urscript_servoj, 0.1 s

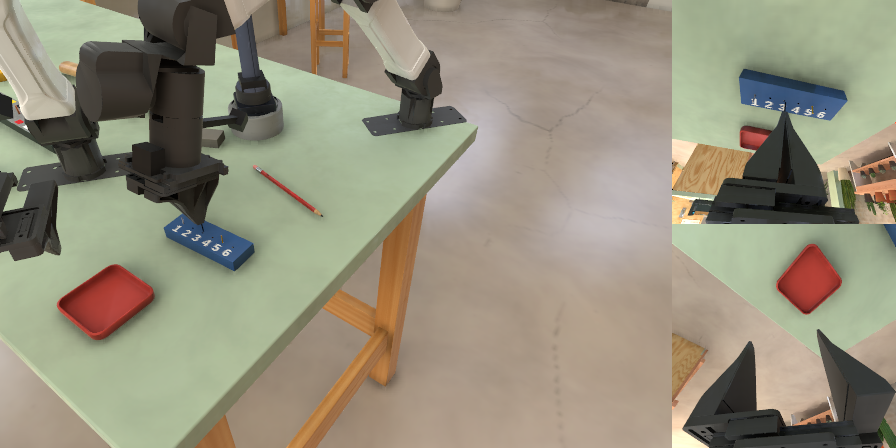R joints 0 21 78 78 89 -2, 397 -297 128, 7 2 -100, -4 100 1, 75. L joints 61 43 62 58 93 13, 295 -123 49, 20 -23 -95, 74 67 -1, 0. Camera 792 -89 451, -71 22 -67, 29 96 1
servoj([0.0061, 0.3632, 1.3564, 1.3552, 1.5544, -0.0348]) # right
rq_move(0) # right
servoj([1.0650, 0.7485, 1.0744, 1.0152, 1.6313, 0.2266]) # left
rq_move(254) # left

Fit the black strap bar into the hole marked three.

servoj([1.0650, 0.7499, 1.0752, 1.0145, 1.6310, 0.2461]) # left
rq_move(255) # left
